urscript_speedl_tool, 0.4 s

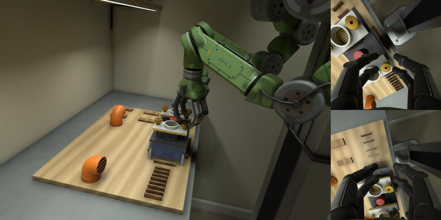R 142 297 848, 5 99 10, 91 -1 -41, 33, tips 18 -24 147, 18 24 147, -18 25 147, -18 -25 147. L 111 312 677, 7 100 6, 69 0 -72, 33, tips 18 24 147, 18 -25 146, -18 -25 146, -18 24 147. Base. Camera 473, 4 39 92, 100 -10 0

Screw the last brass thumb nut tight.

speedl(in_tool([0.000, 0.000, 0.000, 0.00, 0.00, 0.00]), a=5) # right
rq_move(189) # right
set_thumb([0.000, 0.000, 0.000]) # right
set_index([0.000, 0.000, 0.000]) # right
set_middle([0.000, 0.000, 0.000]) # right
set_ring([0.000, 0.000, 0.000]) # right
speedl(in_tool([-0.013, -0.031, 0.003, 0.25, 0.12, -2.00]), a=5) # left
rq_move(189) # left
set_thumb([0.000, 0.000, 0.000]) # left
set_index([0.000, 0.000, 0.000]) # left
set_middle([0.000, 0.000, 0.000]) # left
set_ring([0.000, 0.000, 0.000]) # left
set_base([0.000, 0.000, 0.000])
